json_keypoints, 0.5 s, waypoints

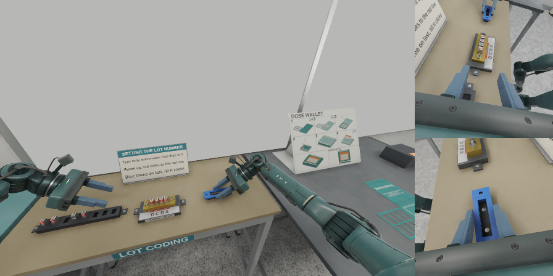R 523 -155 24, -1 81 -59, 100 1 0, 33. L 507 229 123, 1 -82 -57, -100 -1 0, 50. Base. Camera 118 -20 522, 85 -19 -49, -22 -98 0
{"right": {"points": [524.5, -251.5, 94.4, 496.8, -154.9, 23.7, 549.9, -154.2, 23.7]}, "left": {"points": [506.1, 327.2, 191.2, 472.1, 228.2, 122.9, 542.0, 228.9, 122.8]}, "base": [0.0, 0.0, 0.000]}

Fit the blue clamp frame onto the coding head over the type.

{"right": {"points": [524.6, -251.6, 105.5, 513.4, -154.8, 34.7, 533.4, -154.5, 34.7]}, "left": {"points": [506.5, 327.3, 191.2, 472.1, 228.3, 123.0, 542.1, 228.8, 122.8]}}
